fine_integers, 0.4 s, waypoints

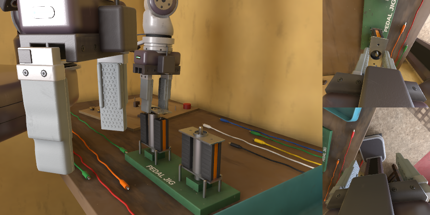R 331 -113 211, 0 0 -100, 0 -100 0, 94. L 275 259 143, -5 -7 -100, -63 -77 8, 35. Base. Camera 470 -338 304, -28 93 -25, 96 29 -1
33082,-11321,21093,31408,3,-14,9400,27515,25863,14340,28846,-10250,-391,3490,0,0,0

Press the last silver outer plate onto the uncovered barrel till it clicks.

33126,-11295,21078,31409,2,-32,9400,27648,26065,13514,28228,-9930,-580,2501,1,-5,-4
